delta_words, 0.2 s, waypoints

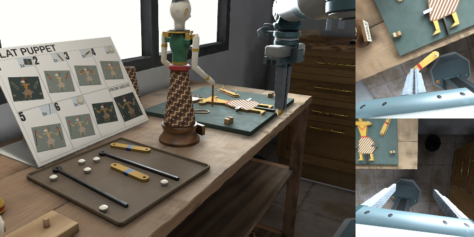R 605 80 1386, 0 100 0, 65 0 76, 128. L 290 268 958, 0 100 0, 74 0 68, 4. Base. Camera 365, 0 31 95, 100 0 0

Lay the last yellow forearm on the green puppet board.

R right 0 tipaway 0 L right 0 tipaway 0 close 4 B502458500
